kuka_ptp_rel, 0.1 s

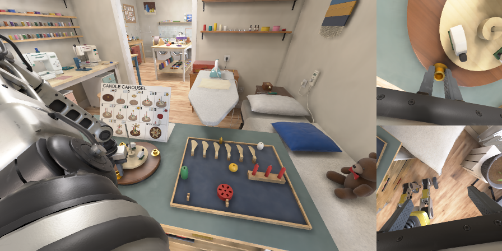R joints 161 65 -120 108 128 -115 44, 300 -319 455, 0 0 -100, 0 -100 0, 110. L joints 28 118 -90 112 100 -29 -128, 127 547 48, 0 1 -100, 89 -45 0, 20. Torso joints 417. Base. Head 50 34. Camera 97 69 539, 53 63 -56, 77 -64 0

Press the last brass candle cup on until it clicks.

R: PTP_REL {A1 -0.05, A2 -0.23, A3 0.02, A4 -0.02, A5 0.10, A6 0.10, A7 0.11}
L: PTP_REL {A1 -0.02, A2 -0.40, A3 -0.16, A4 -0.35, A5 -0.06, A6 0.18, A7 0.04}
L: GRIP(33.7)
